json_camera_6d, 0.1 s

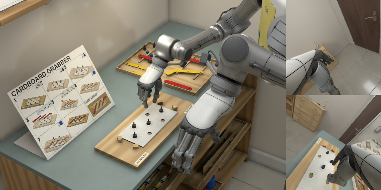R 31 29 1780, 0 84 54, -70 38 -60, 18, tips 15 27 134, 16 76 136, 7 47 80, -11 43 71. L 119 122 996, 4 81 58, 72 -43 55, 104, tips 9 10 133, 25 -112 135, 6 -113 135, -11 -113 131. Base. Camera 1159, -4 -81 -58
{"right": {"position": [0.031, 0.029, 1.780], "rotation": [0.714, 0.378, -0.589, -0.700, 0.383, -0.603], "gripper": 0.018, "thumb": [0.015, 0.027, 0.134], "index": [0.016, 0.076, 0.136], "middle": [0.007, 0.047, 0.080], "ring": [-0.011, 0.043, 0.071]}, "left": {"position": [0.119, 0.122, 0.996], "rotation": [-0.697, -0.397, 0.598, 0.716, -0.429, 0.550], "gripper": 0.104, "thumb": [0.009, 0.010, 0.133], "index": [0.025, -0.112, 0.135], "middle": [0.006, -0.113, 0.135], "ring": [-0.011, -0.113, 0.131]}, "base": [0.000, 0.000, 0.000]}

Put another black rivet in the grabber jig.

{"right": {"position": [0.034, 0.014, 1.803], "rotation": [0.589, 0.451, -0.670, -0.808, 0.312, -0.500], "gripper": 0.017, "thumb": [0.015, 0.028, 0.134], "index": [0.016, 0.075, 0.136], "middle": [0.007, 0.047, 0.080], "ring": [-0.011, 0.043, 0.071]}, "left": {"position": [0.118, 0.122, 0.996], "rotation": [-0.697, -0.396, 0.598, 0.716, -0.428, 0.551], "gripper": 0.104, "thumb": [0.009, 0.010, 0.133], "index": [0.025, -0.112, 0.135], "middle": [0.006, -0.113, 0.135], "ring": [-0.011, -0.113, 0.131]}, "base": [0.000, 0.000, 0.000]}
